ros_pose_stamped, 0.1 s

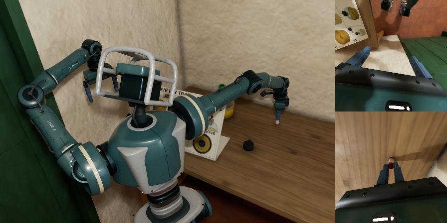R 54 -808 54, -1 -1 -100, 65 -76 0, 15. L 363 -10 422, 0 0 -100, 0 100 0, 110. Base. Camera -754 377 1071, 70 -44 -56, -58 -80 -11
right_pose: {position: {x: 0.0538, y: -0.8084, z: 0.0544}, orientation: {x: 0.937, y: 0.348, z: -0.007, w: 0.001}}
right_gripper: {position: 0.0154}
left_pose: {position: {x: 0.3629, y: -0.0096, z: 0.4223}, orientation: {x: 0.000, y: 1.000, z: 0.000, w: 0.000}}
left_gripper: {position: 0.1100}
base: {forward: 0.0000, left: 0.0000, turn_left: 0.000}

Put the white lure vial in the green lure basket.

right_pose: {position: {x: 0.0583, y: -0.8060, z: 0.0684}, orientation: {x: 0.937, y: 0.348, z: -0.007, w: 0.001}}
right_gripper: {position: 0.0073}
base: {forward: 0.0000, left: 0.0001, turn_left: 0.000}
